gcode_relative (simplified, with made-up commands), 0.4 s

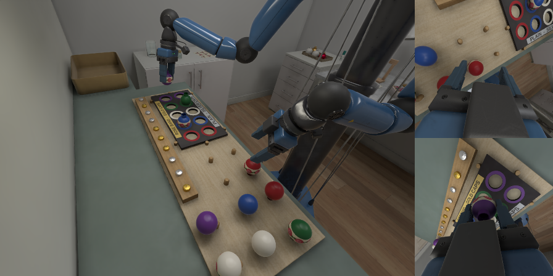R 413 -573 142, 21 9 -97, -87 -45 -23, 53. L 442 -50 134, 11 -46 -88, -77 -60 22, 75. Base. Camera 836 130 511, -53 -53 -66, -74 67 7

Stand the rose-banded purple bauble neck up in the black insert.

T1 G91 G1 X-3.3 Y-25.6 Z-49.4 A-9.5 B6.8 C2.0 S47.2
T2 G91 G1 X-3.7 Y5.7 Z-26.2 A13.4 B-2.3 C1.2 S75.2
